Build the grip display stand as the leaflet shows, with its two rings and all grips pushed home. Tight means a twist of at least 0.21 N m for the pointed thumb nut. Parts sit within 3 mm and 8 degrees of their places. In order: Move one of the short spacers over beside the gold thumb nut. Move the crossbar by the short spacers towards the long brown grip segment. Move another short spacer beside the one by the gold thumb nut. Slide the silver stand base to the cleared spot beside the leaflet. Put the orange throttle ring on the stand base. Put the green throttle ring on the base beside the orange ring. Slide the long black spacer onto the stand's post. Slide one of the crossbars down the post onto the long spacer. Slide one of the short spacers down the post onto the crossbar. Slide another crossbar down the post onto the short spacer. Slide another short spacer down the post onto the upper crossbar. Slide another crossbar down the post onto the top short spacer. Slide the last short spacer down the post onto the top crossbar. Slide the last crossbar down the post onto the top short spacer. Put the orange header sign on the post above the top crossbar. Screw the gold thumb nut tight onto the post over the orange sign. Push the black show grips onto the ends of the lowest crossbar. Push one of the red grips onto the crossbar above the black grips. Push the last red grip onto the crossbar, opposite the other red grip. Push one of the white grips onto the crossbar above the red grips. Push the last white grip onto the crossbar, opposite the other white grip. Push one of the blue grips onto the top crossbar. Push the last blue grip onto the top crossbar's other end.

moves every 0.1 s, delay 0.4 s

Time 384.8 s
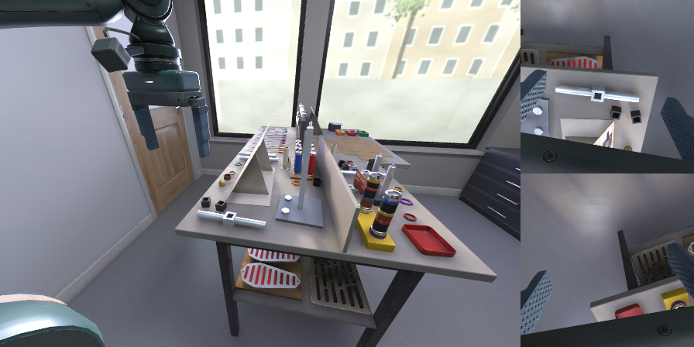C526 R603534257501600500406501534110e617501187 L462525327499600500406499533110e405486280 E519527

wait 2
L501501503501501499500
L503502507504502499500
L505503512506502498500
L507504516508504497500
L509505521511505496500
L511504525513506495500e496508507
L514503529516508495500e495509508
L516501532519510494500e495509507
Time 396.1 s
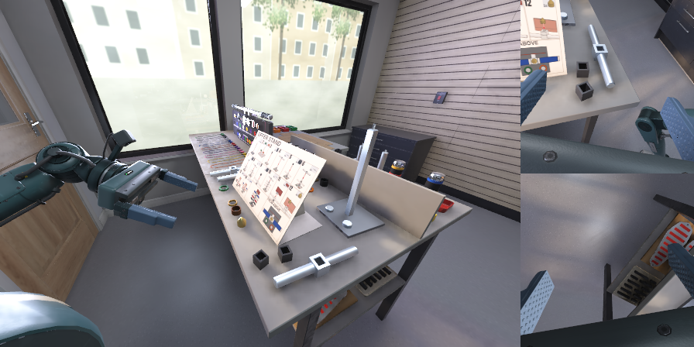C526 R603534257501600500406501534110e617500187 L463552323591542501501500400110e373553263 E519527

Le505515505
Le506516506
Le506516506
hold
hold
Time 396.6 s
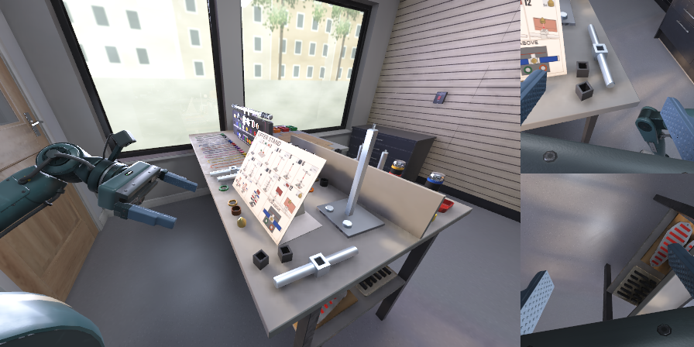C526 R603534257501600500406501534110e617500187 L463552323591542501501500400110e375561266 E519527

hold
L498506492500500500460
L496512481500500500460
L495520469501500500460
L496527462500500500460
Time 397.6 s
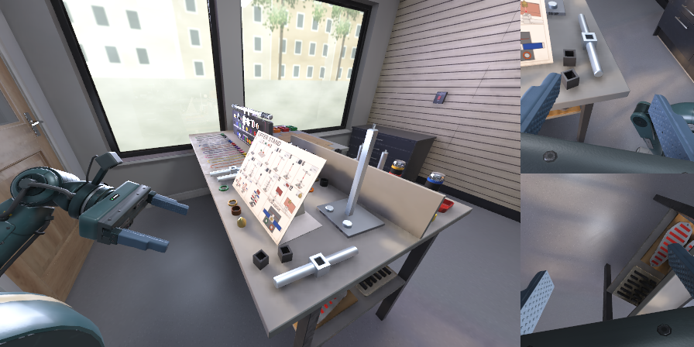C526 R603534257501600500406501534110e617500187 L461560310591542502502500400081e381580256 E519527

L542514524500493507500
L531510520499495505500
L518506513499496503500
L512503509500497502500
L509503509500497502500
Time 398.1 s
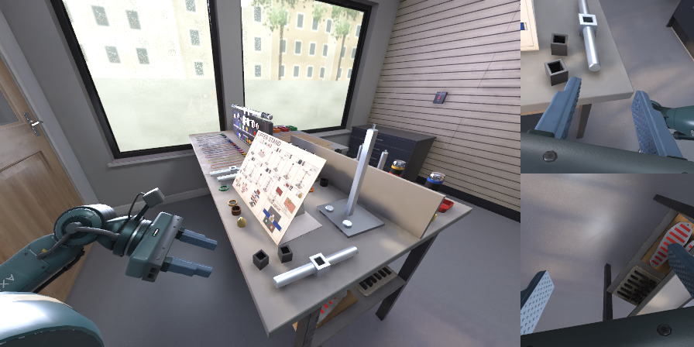C526 R603534257501600500406501534110e617500187 L479576309587549508509500400050e380578258 E519527

L508503509500497502500e504488516
L509503508500498501500
L511503507500498501500
L511504507500498502500
L512504508500498502500
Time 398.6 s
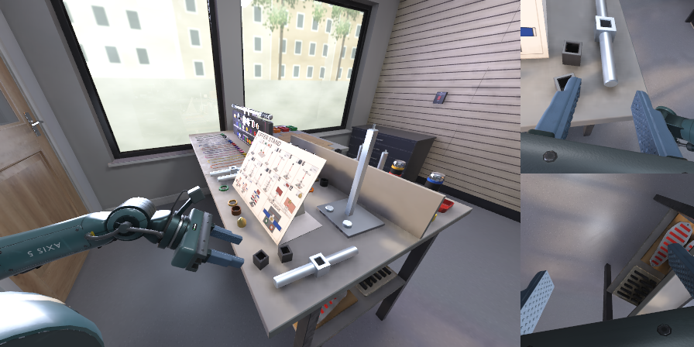C526 R603534257501600500406501534110e617500187 L491579316583555513516500401050e377555277 E519527

L522507515499496504500
L536511523499494506500
L543512527499493506500
L542512526499493506500
L532509520499494505500
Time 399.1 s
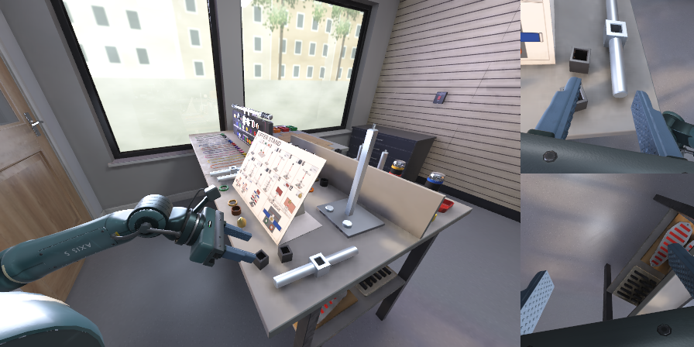C526 R603534257501600500406501534110e617500187 L497581320581557516519500402050e384568285 E519527

L521506514499496504500
L511504508
hold
hold
hold
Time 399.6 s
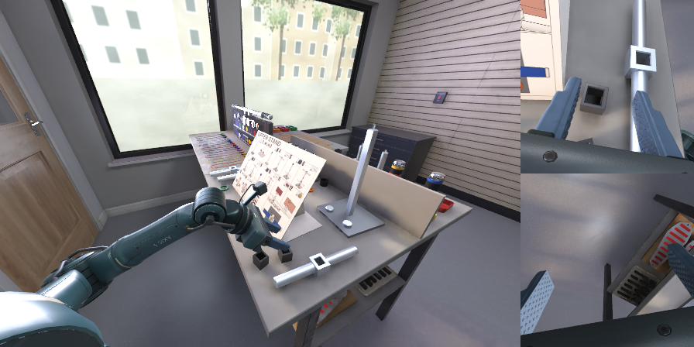C526 R603534257501600500406501534110e617500186 L517588332572566523530500405050e412584303 E519527

L501507501500501500496
L502516502500502500500
L502526502500503499500
L501531502
L501527501500501500500
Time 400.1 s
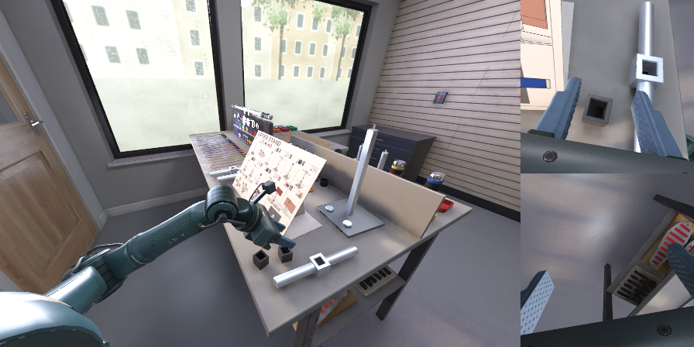C526 R603534257501600500406501534110e617500187 L520589334570567524532500405050e416585305 E519527

L500521500
L500516500
L500512500
L500506500
hold
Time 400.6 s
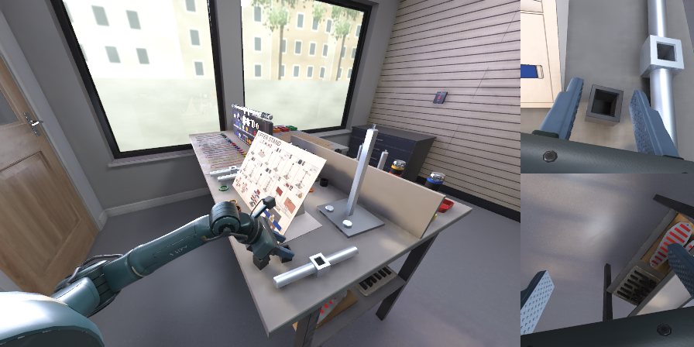C526 R603534257501600500406501534110e617500187 L521602335571567521528500404046e415589300 E519527

hold
L500500500500500500460
L500500500500500500460
L500500500500500500460
hold
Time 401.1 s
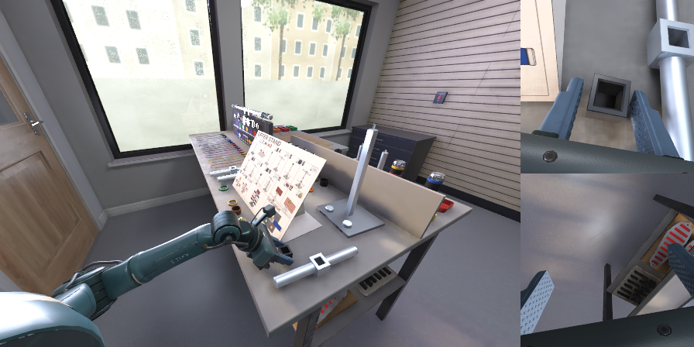C526 R603534257501600500406501534110e617500187 L521607335571567521528500404046e414591298 E519527

hold
hold
L500488500
L500476500
L500465501
L496462504
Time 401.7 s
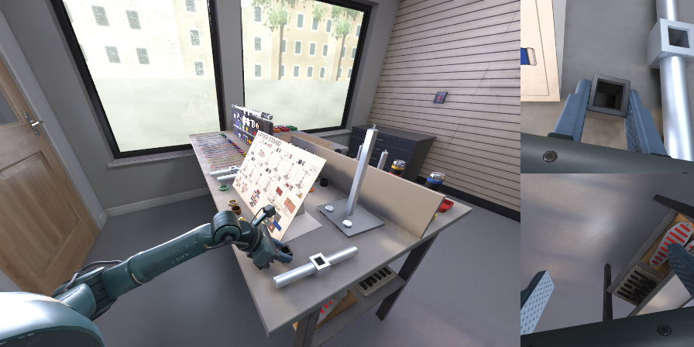C526 R603534257501600500406501534110e617500187 L521607335571567521528500404032e414591298 E519527

L482476516
L468496531
L463512537
L465520535
L474520526
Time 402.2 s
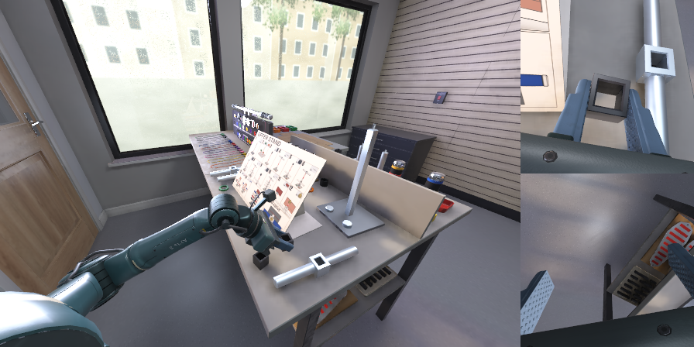C526 R603534257501600500406501534110e617500187 L520593335571567521528500404032e415586303 E519527

L483516516
L492515507
L498515503
L501515500
L500513500
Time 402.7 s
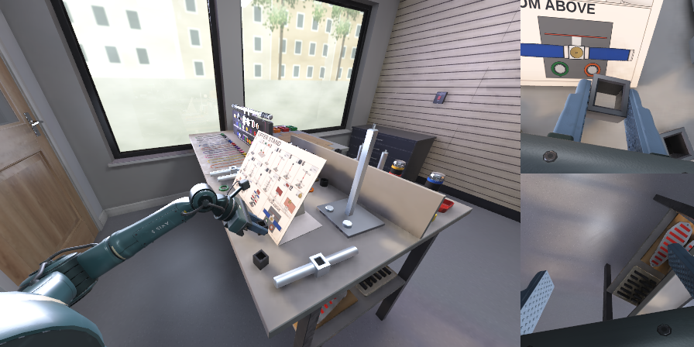C526 R603534257501600500406501534110e617500187 L503598352571567521528500404032e405582299 E519527

L500508500
hold
hold
R500510493
R499521485
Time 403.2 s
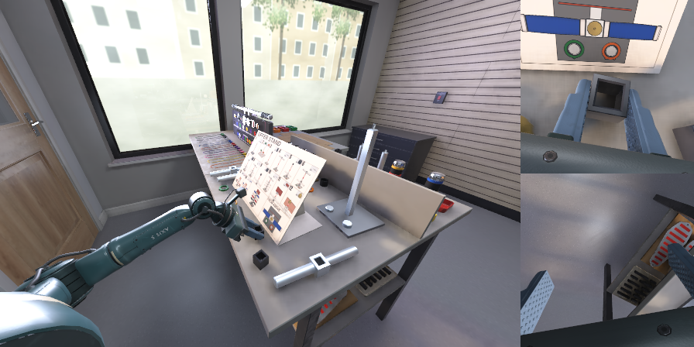C526 R603534257501600500406501534110e617500187 L501606354571567521528501404032e404583297 E519527

R500529478
R500533476
R500534478499501501500
R502532487497503501500e517555506
R504530495496504501500e504523499 L500500500
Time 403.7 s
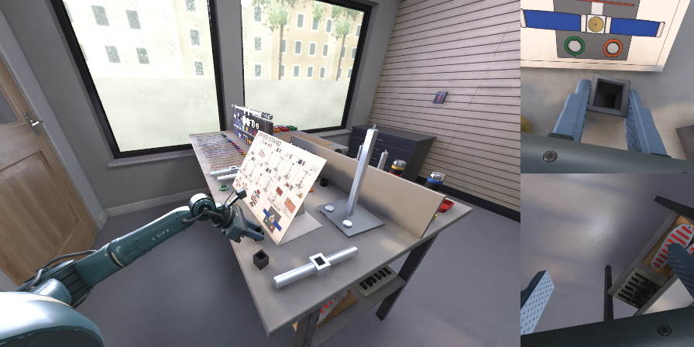C526 R603539254501600500406501534110e620506184 L501607354571567521528501404032e404584297 E519527

R505529496495504501500e495499488
R507530499494505502500
R513536513491509504500
R517539525490512505500
R513529523493509504500e512539534 Le499500500
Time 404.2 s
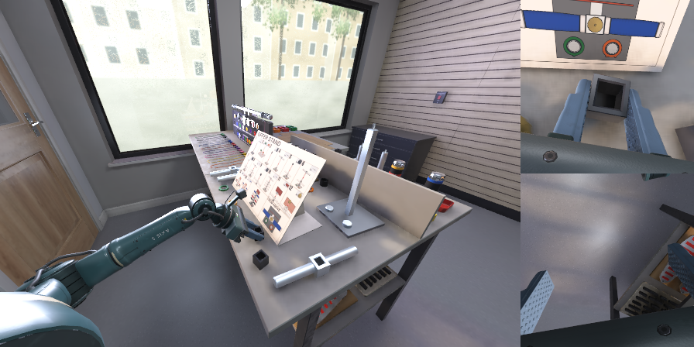C526 R603556245500600498407500537110e628532182 L501607354571567521528500404032e404584297 E519527

R508515515496505502500e506518520
R505507511497504501500e503507515
R505509511497503502500e503505513
R505509511497503502500e503503511
R506508511497504501500e502504512
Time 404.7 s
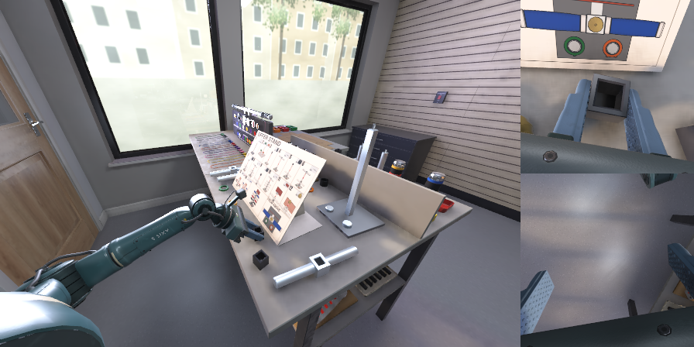C526 R610574252491598484414500551110e631544192 L501607354571567521528501404032e404583297 E519527

R505508511498504501500e501505513
R506510513497504502500e502504512
R511518524494507505500e502506525
R516524535492510506500e501509538
R515523532493509505500e499508534
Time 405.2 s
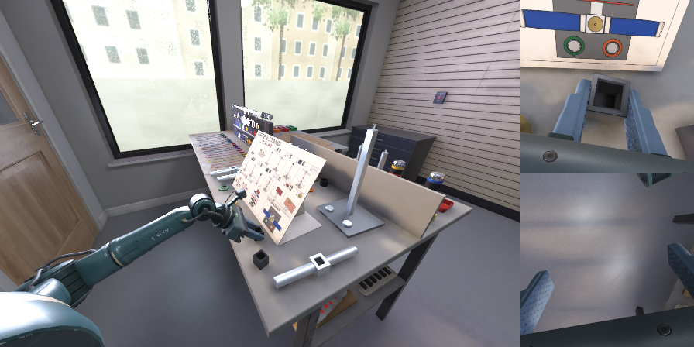C526 R613578259487597479418501557110e633546199 L501607354571567521528501404032e404583297 E519527

R510516522496507504500e498505524
R505508510e499502511
R501503503500501500500e500500502
Re500500500
hold
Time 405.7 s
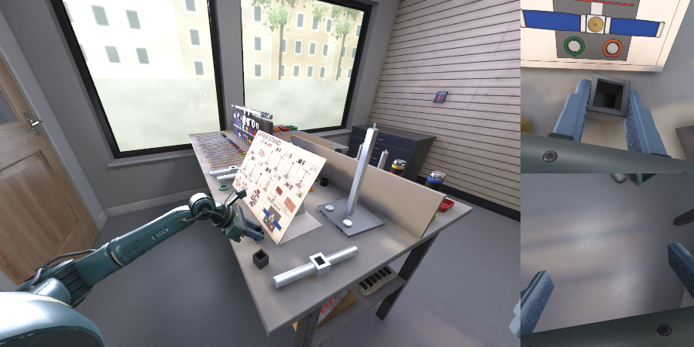C526 R619588272475592471426501567110e633550214 L501607354571567521528501404032e404583297 E519527

hold
R490500506499501501460e500496507 L500500500500500499514
R477499514497503503460e499495514 L500501501
R463498522496506504460e496501526
R452499528495508505460e494500532 L501498501
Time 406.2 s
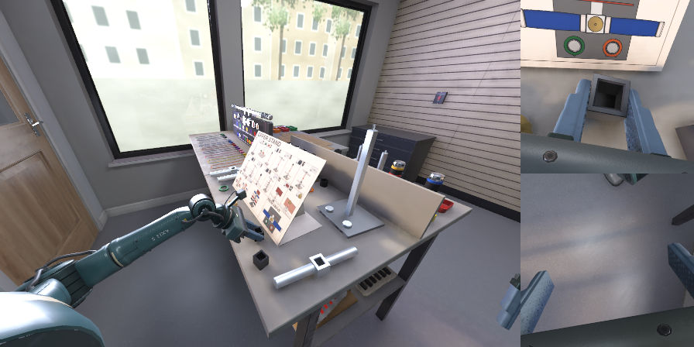C526 R621590275472592471428501570110e633551217 L501608354571567521528501404032e404584297 E519527

R446500531495508506500 L500490500
R445499532495508507500 L500481499500501500500
R445499532495509507500 L500475495500506500500
R445499532495509507500 L501476490500513500504
R445498533496508507500 L501482484500521500500
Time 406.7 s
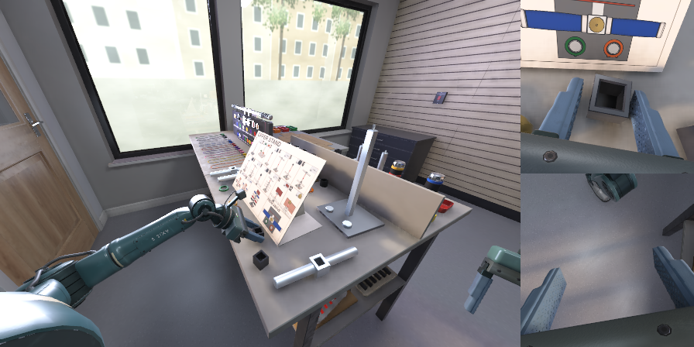C526 R605590284465588468434501575080e632550227 L501607355572567521528500404046e404584297 E519527

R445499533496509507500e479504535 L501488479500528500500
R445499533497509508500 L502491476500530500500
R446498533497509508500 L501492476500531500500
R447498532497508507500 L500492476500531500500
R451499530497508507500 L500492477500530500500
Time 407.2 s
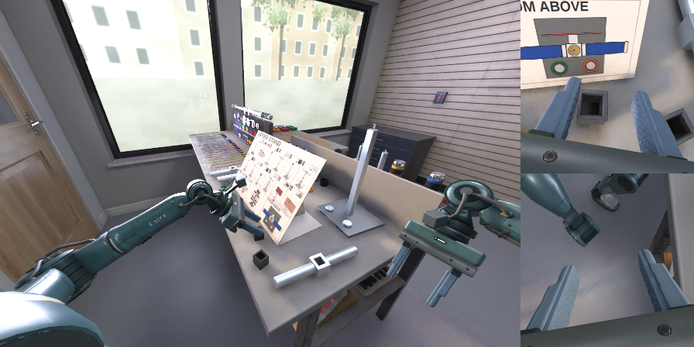C526 R575589302449580467446501584058e623554248 L501596350574567508510500400050e405580301 E519527

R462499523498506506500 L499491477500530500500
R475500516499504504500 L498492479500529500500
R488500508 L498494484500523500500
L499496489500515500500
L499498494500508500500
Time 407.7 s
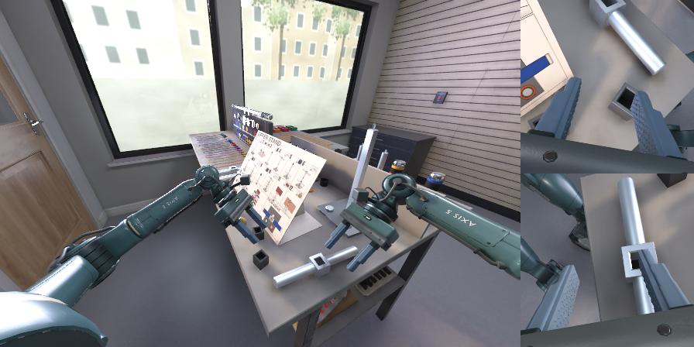C526 R546588320434569471460501592058e609558266 L502591337566566466454500411050e413578308 E519527

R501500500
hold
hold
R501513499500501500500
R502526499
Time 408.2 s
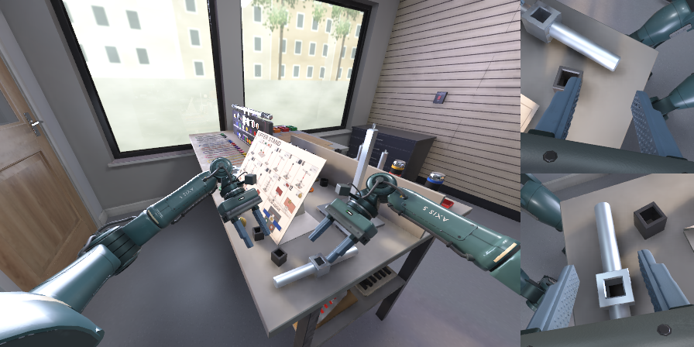C526 R539588324431567472463500593058e604559269 L501588329550566444425501434050e421576313 E519527

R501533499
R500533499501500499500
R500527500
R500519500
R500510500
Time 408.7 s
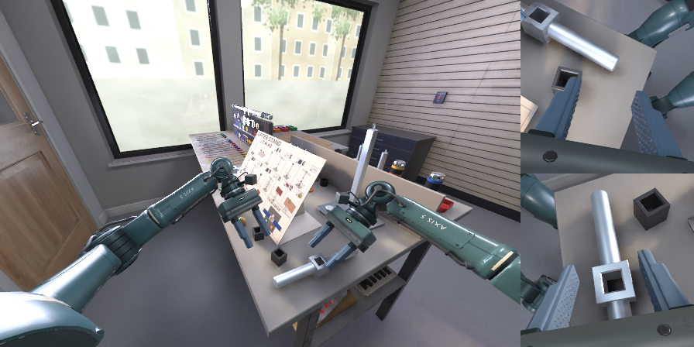C526 R540595324430567473464500593058e604561268 L501588329549566444425500434050e421576313 E519527

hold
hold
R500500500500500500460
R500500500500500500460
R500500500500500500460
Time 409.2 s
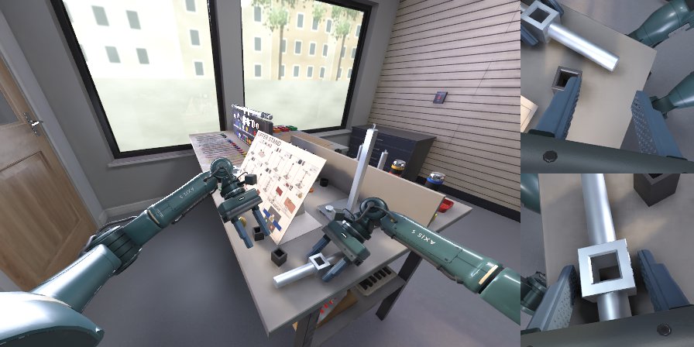C526 R540606324431567473464500593058e603567267 L501588329550566444425500434050e421576313 E519527

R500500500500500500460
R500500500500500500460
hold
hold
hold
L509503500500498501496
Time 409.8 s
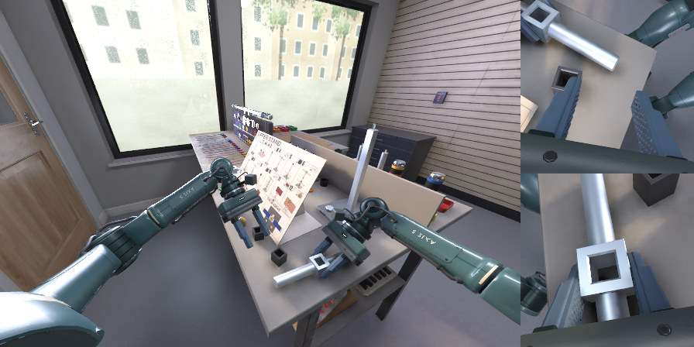C526 R540606324431567474464500593040e603567267 L501588329550566444425500434050e421576313 E519527

L519507501500496501500
L529512502500494500500
L532516503501493500500
L525521503501495501500
L514523502500497500500
L506524500
L501522500500499500500
